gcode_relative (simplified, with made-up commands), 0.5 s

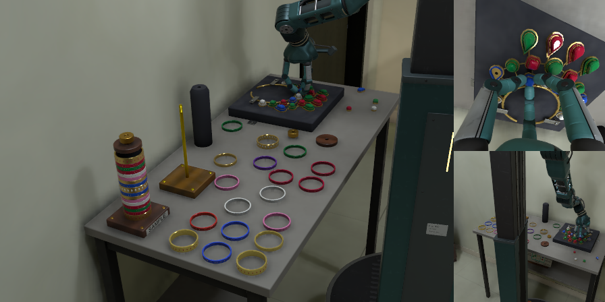R 239 394 50, 0 0 -100, -92 40 0, 13, tips 0 -14 152, 15 8 152, -11 6 152. Base. Camera -1338 158 739, 83 25 -49, 26 -96 -5

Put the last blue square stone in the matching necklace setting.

G91 G1 X0.0 Y0.0 Z0.0 A0.0 B0.0 C-0.5 S15.4
M100 (thumb) 0.0 -7.2 2.8
M100 (index) 8.4 8.2 4.2
M100 (middle) -7.8 4.3 3.3
